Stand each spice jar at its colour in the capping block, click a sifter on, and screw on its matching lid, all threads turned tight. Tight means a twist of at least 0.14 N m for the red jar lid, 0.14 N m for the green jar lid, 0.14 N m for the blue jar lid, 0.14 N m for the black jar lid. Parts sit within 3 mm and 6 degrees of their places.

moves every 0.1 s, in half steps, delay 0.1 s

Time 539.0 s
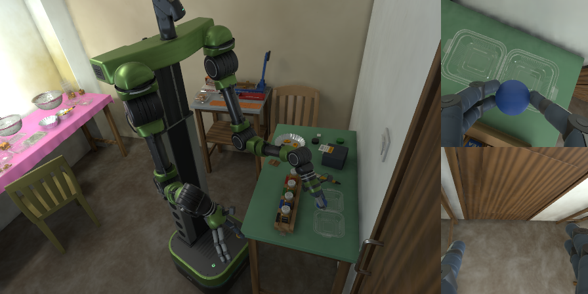C537 R488710383544572446464459416126t500425646i512574647m488574647e421709462 L580737446541591499499500400036t500526645i512473647m488471646e506705531

L383474547500476500500
L383476547500476500500
L387480547502476502500
L391486545502476502500
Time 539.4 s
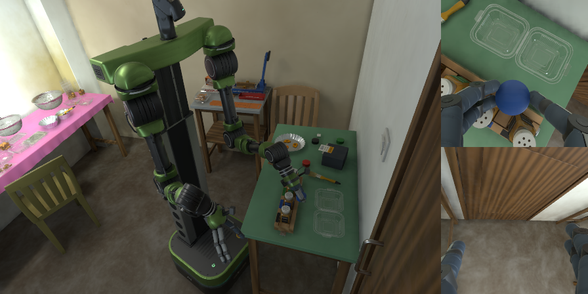C537 R488710383544572446464459416126t500425646i512574647m488574647e422709462 L560733454541591504513499401036t500526645i512473647m488471646e496709542

L411502539502480502500
L441522526500484500500
L470530513500490500500
L488522506500494500500t500493498i500508498m500504499
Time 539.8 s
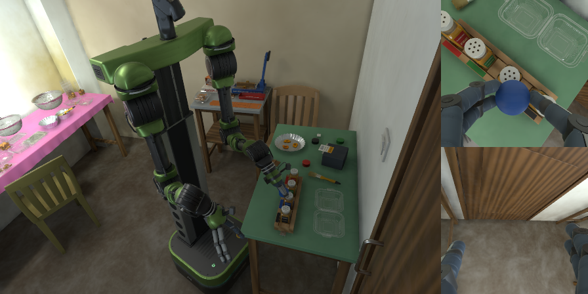C537 R488710383544572446464459416126t500425646i512574647m488574647e422709462 L543733461540591510526500403036t500526645i512473647m488471646e490710550

L496510502
hold
hold
hold
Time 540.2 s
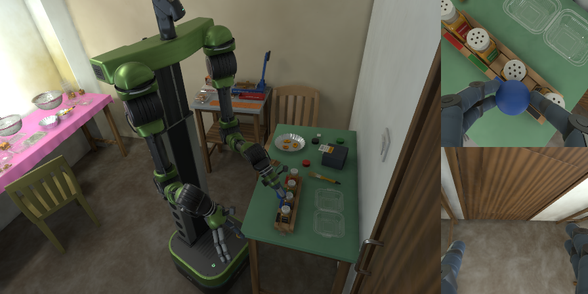C537 R488710383544572446464459416126t500425646i512574647m488574647e422709462 L543735461539591511528500404037t500526645i512473647m488471646e490710551

L518500507500496500500
L536500511502492502500
L548504515502490502500
L548508515502492502500
L534516511502494500500
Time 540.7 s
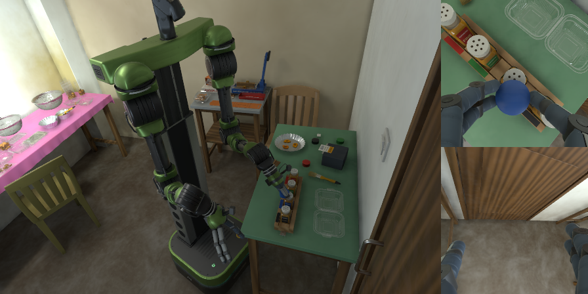C537 R488710383544572446464459416126t500425646i512574647m488574647e422709462 L547736463538592513531501405037t500526645i512473647m488471646e491710549

L518522507
L506526504
L500526502
hold
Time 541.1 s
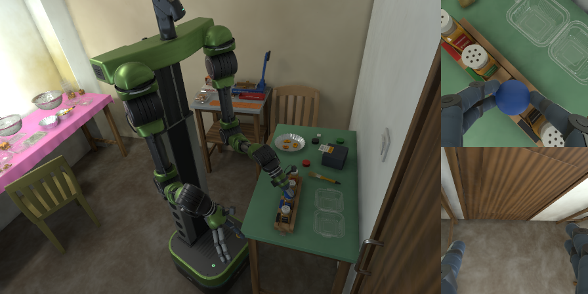C537 R488710383544572446464459416126t500425646i512574647m488574647e422709462 L552739464537591515534502406037t500526645i512473647m488471646e491710549

L498508502498508500500
L498502504500544500500
L498504506500584500500t500491498i500510498m500506499
L498504508500616500500t500490498
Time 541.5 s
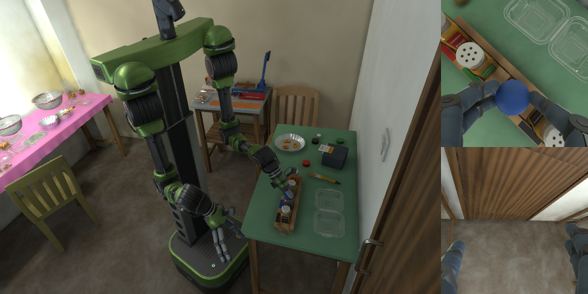C537 R488710383544572446464459416126t500425646i512574647m488574647e422709462 L552741464538592512527502404037t500526645i512473647m488471646e490710551

L500502510498628500500i500511497m500507499
L500502508498634500500
L502502506498640500500t500490497
L504502504498644500500i500510498m500506499
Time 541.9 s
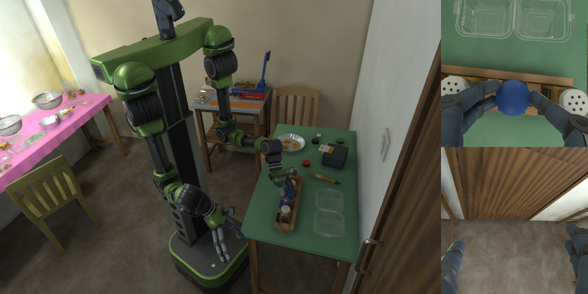C537 R488710383544572446464459416126t500425646i512574647m488574647e422709462 L552741465537592485458502409036t500526645i512474646m488472646e487710556

L506502504498646502500
L504502504498616502500
L502500502498570502500
hold
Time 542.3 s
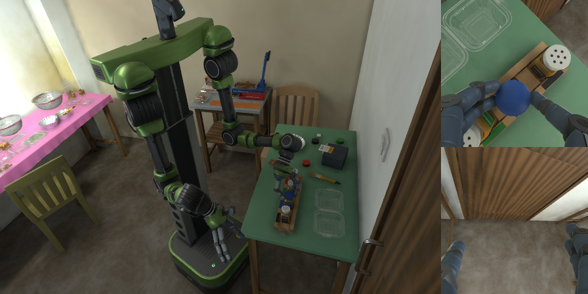C537 R488710383544572446464459416126t500425646i512574647m488574647e422709462 L552741465512591461404502473036t500526645i512473647m488472646e499709546

hold
hold
hold
L500502500t500490498
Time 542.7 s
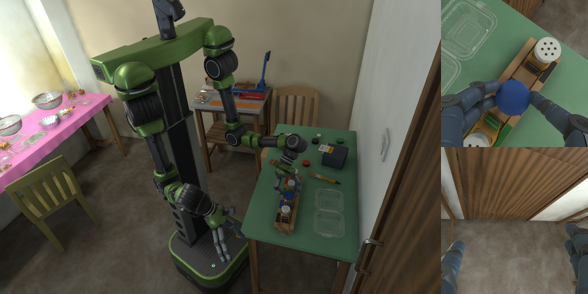C537 R488710383544572446464459416126t500425646i512574647m488574647e422709462 L552741465509591460402501480036t500526645i512473647m488472646e499709545

Lt500495499i500505499m500503499
L500502500502498500500t500501500i500499500m500499500
L500502500502494500500t500502500i500498500m500498500
L498502500502484500500t500503500i500497500m500497500
L496502498502448498500
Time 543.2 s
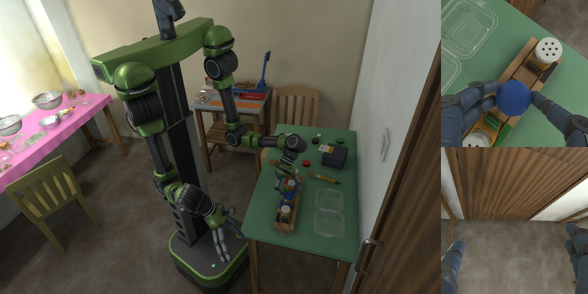C537 R488710383544572446464459416126t500425646i512574647m488574647e422709462 L552742465510592461402501478040t500528645i512472647m488470646e499709545

L494500498502406498500
L492500498504376498500m500501500
L492500496504364498500
L494498494502362498500t500501500i500499500m500501500
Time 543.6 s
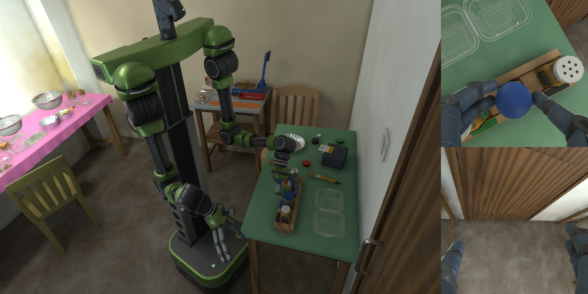C537 R488710383544572446464459416126t500425646i512574647m488574647e422709462 L552742465529593475428504431043t500530645i512470647m488469646e492710551

L496498492502364498500
L500500492502366498500t500502501m500500501
L502498490502370500500
L500498492500402500500
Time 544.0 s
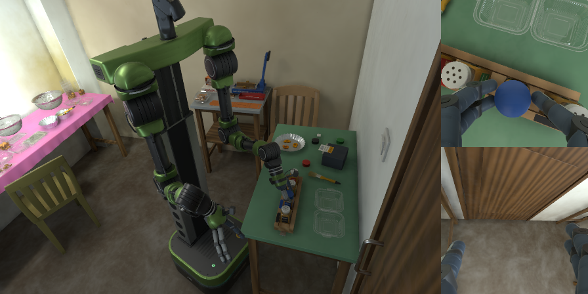C537 R488710383544572446464459416126t500425646i512574647m488574647e422709462 L552743464537593507500507400045t500531645i512469647m488469646e490710553

L498496496498444498500
hold
hold
hold
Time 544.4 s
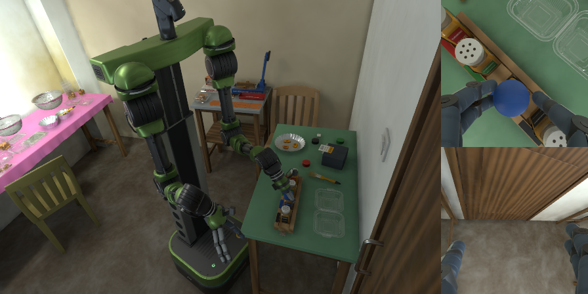C537 R488710383544572446464459416126t500425646i512574647m488574647e422709462 L552743464533592518534506406046t500532646i512469647m488469647e492709547

hold
L500500502500504500500t500497500i500503500m500503500
L498500502500506500500t500494500i500505500m500506500
L498500502500508500500
